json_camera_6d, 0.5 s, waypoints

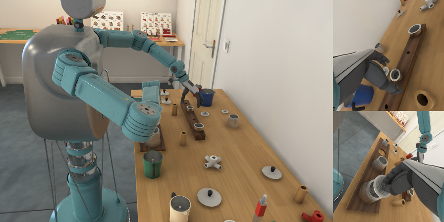R -67 38 1166, -5 88 47, 16 -46 88, 3, tips 15 35 124, 21 55 125, 4 51 125. L 140 -44 1455, -5 88 48, -91 -24 34, 84, tips 15 3 125, 21 -96 125, 4 -96 126. Base. Camera 1532, 5 -88 -48
{"right": {"position": [-0.067, 0.038, 1.166], "rotation": [-0.986, -0.118, 0.114, 0.156, -0.458, 0.875], "gripper": 0.003, "thumb": [0.015, 0.035, 0.124], "index": [0.021, 0.055, 0.125], "middle": [0.004, 0.051, 0.125]}, "left": {"position": [0.140, -0.044, 1.455], "rotation": [-0.410, 0.415, -0.812, -0.911, -0.238, 0.338], "gripper": 0.084, "thumb": [0.015, 0.003, 0.125], "index": [0.021, -0.096, 0.125], "middle": [0.004, -0.096, 0.126]}, "base": [0.000, 0.000, 0.000]}

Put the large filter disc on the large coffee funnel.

{"right": {"position": [-0.068, 0.043, 1.169], "rotation": [-0.986, -0.119, 0.114, 0.156, -0.458, 0.875], "gripper": 0.000, "thumb": [0.015, 0.044, 0.121], "index": [0.020, 0.048, 0.122], "middle": [0.004, 0.048, 0.124]}, "left": {"position": [0.140, -0.044, 1.454], "rotation": [-0.410, 0.414, -0.812, -0.910, -0.239, 0.338], "gripper": 0.084, "thumb": [0.015, 0.003, 0.125], "index": [0.021, -0.097, 0.125], "middle": [0.004, -0.096, 0.126]}, "base": [0.000, 0.000, 0.000]}
